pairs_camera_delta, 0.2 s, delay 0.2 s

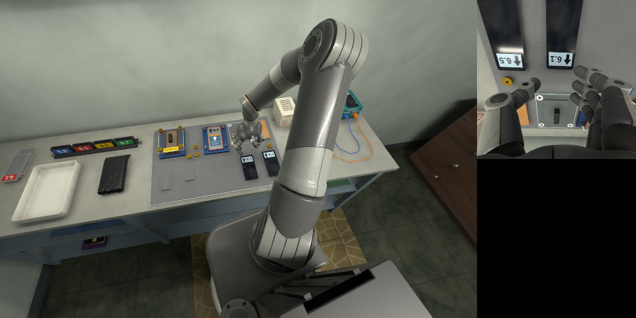R 48 -66 1000, -1 54 84, -98 14 -10, 61, tips 0 -43 176, 30 40 178, 0 41 178, -30 41 178. Camera 894, 0 -54 -84

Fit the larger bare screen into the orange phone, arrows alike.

position x=+86 y=+35 z=-19 rotation rx=-0.3 ry=+0.2 rz=+0.0 grip=+1 thumb thumb_x=+0 thumb_y=+0 thumb_z=+0 index index_x=+0 index_y=+0 index_z=+0 middle middle_x=+0 middle_y=+0 middle_z=+0 ring ring_x=+0 ring_y=+0 ring_z=+0
